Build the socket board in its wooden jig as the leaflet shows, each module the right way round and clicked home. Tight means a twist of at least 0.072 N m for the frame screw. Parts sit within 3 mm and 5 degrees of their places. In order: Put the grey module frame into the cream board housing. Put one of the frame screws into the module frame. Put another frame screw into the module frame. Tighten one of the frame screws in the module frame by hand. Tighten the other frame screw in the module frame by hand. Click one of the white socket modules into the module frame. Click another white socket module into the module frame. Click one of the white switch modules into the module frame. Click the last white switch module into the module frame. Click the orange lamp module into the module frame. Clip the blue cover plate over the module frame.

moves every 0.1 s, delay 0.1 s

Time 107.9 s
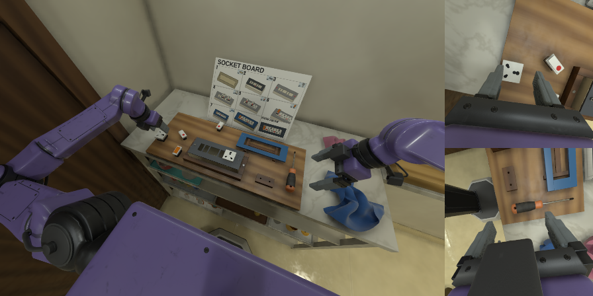C555 R570605300465593514539500592094e625546217 L429627365512594531595498469056e374583280 E522555

L497503501
hold
hold
L500502501
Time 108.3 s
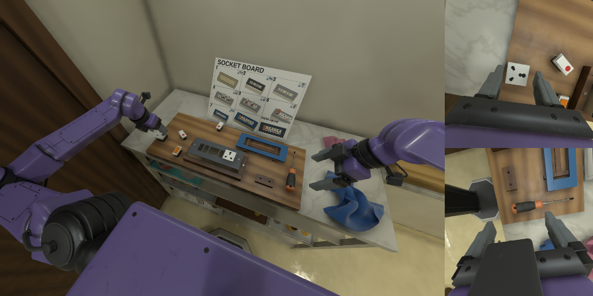C555 R570606300465593514539500592094e625546217 L427628366511594531595500468056e374583279 E522555

L500505501
L500512502
L499517501
L499517501
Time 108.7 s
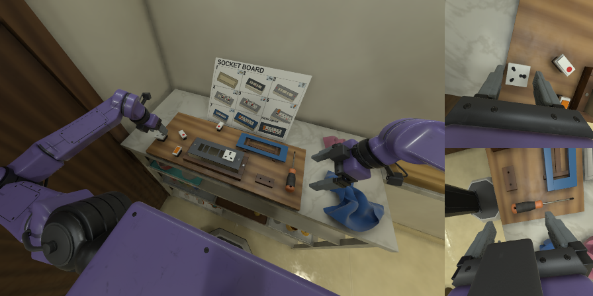C555 R570606300465593514539500592094e625546217 L427630366511594531595500468056e374583279 E522555

L499513500
L500508500
hold
hold
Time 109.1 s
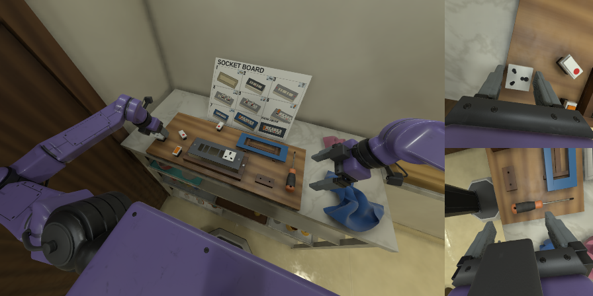C555 R570606300465593514539500592094e625546217 L427634366511594531595500468056e374583279 E522555

hold
hold
L500500500500500500476
hold
hold
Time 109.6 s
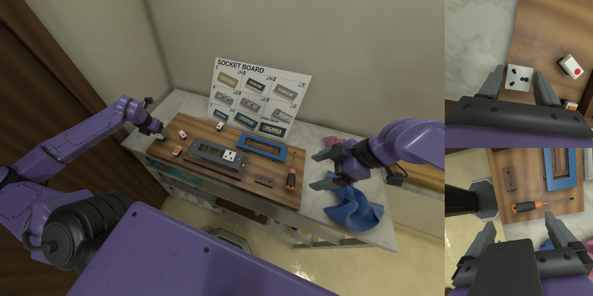C555 R570606300465593514539500592094e625546217 L427635366511594531595500468056e374583279 E522555

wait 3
L500497500
L503493499500498500500
L514483494500490500500
L529473487500479500500
